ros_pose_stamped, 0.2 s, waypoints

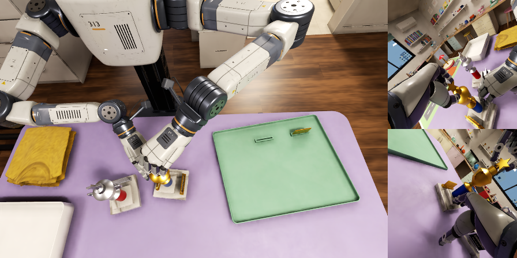R 504 96 40, 27 4 -96, 72 65 23, 96, tips 15 -12 123, 21 105 124, 4 106 125, -13 107 122, -28 104 102. L 563 161 217, 23 -25 -94, -63 70 -34, 20, tips 15 -23 124, 14 -72 125, 7 -44 74, -10 -40 66, -21 -39 60. Base. Camera 702 288 700, -44 -5 -89, 0 100 -6
right_pose: {position: {x: 0.5044, y: 0.0961, z: 0.0400}, orientation: {x: 0.411, y: 0.901, z: 0.076, w: 0.115}}
right_gripper: {position: 0.0960}
right_thumb: {thumb_x: 0.0150, thumb_y: -0.0121, thumb_z: 0.1231}
right_index: {index_x: 0.0210, index_y: 0.1050, index_z: 0.1244}
right_middle: {middle_x: 0.0040, middle_y: 0.1063, middle_z: 0.1252}
right_ring: {ring_x: -0.0125, ring_y: 0.1067, ring_z: 0.1216}
right_little: {little_x: -0.0281, little_y: 0.1044, little_z: 0.1022}
left_pose: {position: {x: 0.5626, y: 0.1610, z: 0.2173}, orientation: {x: -0.352, y: 0.920, z: -0.161, w: 0.062}}
left_gripper: {position: 0.0203}
left_thumb: {thumb_x: 0.0147, thumb_y: -0.0226, thumb_z: 0.1240}
left_index: {index_x: 0.0141, index_y: -0.0718, index_z: 0.1252}
left_middle: {middle_x: 0.0066, middle_y: -0.0439, middle_z: 0.0743}
left_ring: {ring_x: -0.0097, ring_y: -0.0399, ring_z: 0.0659}
left_little: {little_x: -0.0215, little_y: -0.0389, little_z: 0.0597}
base: {forward: 0.0000, left: 0.0000, turn_left: 0.000}

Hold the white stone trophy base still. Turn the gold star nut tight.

right_pose: {position: {x: 0.5041, y: 0.0951, z: 0.0334}, orientation: {x: 0.412, y: 0.903, z: 0.064, w: 0.108}}
right_thumb: {thumb_x: 0.0149, thumb_y: -0.0120, thumb_z: 0.1231}
right_index: {index_x: 0.0210, index_y: 0.1060, index_z: 0.1244}
right_middle: {middle_x: 0.0050, middle_y: 0.1029, middle_z: 0.1263}
left_pose: {position: {x: 0.5435, y: 0.1684, z: 0.2163}, orientation: {x: -0.352, y: 0.920, z: -0.161, w: 0.062}}
left_gripper: {position: 0.0205}
left_index: {index_x: 0.0145, index_y: -0.0716, index_z: 0.1249}
left_middle: {middle_x: 0.0066, middle_y: -0.0440, middle_z: 0.0737}
left_ring: {ring_x: -0.0097, ring_y: -0.0399, ring_z: 0.0655}
left_little: {little_x: -0.0213, little_y: -0.0389, little_z: 0.0597}
